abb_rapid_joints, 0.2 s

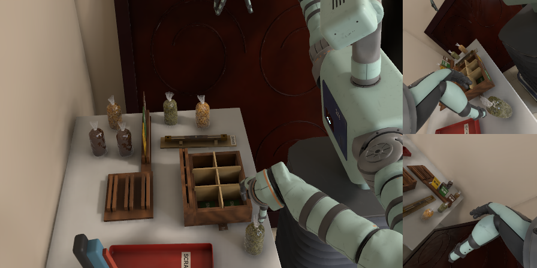R joints -35 94 97 120 145 -119 72, 334 -395 349, 0 0 -100, 100 0 0, 81, tips 13 -10 103, 18 89 104, 3 90 105. L joints 69 102 -49 138 133 -56 -11, 366 201 148, 0 -1 -100, -25 97 -1, 58, tips 12 -4 105, 18 -75 105, 4 -75 105. Torso joints 166. Base. Camera 545 837 923, -7 -76 -65, -100 9 0
T_ROB_R: MoveAbsJ [-34.9,94.2,97.0,119.9,145.5,-118.7,72.3], vmax, fine, tool0;
T_ROB_R: g_MoveTo 80.6;
T_ROB_R: Set_thumb [12.6,-10.3,103.3];
T_ROB_R: Set_index [17.8,89.0,104.3];
T_ROB_R: Set_middle [3.4,89.6,105.3];
T_ROB_L: MoveAbsJ [68.7,101.6,-49.2,138.0,132.7,-56.1,-10.6], vmax, fine, tool0;
T_ROB_L: g_MoveTo 58.2;
T_ROB_L: Set_thumb [12.4,-3.8,104.7];
T_ROB_L: Set_index [18.0,-74.5,105.3];
T_ROB_L: Set_middle [3.6,-74.5,105.4];
Set_torso [166.5];
Set_base [0.0,0.0,0.0];

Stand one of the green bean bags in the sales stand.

T_ROB_R: MoveAbsJ [-34.9,94.4,96.9,119.8,145.3,-118.5,72.2], vmax, fine, tool0;
T_ROB_L: MoveAbsJ [65.9,104.3,-49.8,138.5,133.6,-53.9,-15.3], vmax, fine, tool0;
T_ROB_L: g_MoveTo 57.9;
T_ROB_L: Set_thumb [12.5,-3.9,104.7];
T_ROB_L: Set_index [17.9,-74.6,105.3];
T_ROB_L: Set_middle [3.6,-74.3,105.4];
Set_base [0.1,-0.1,0.0];
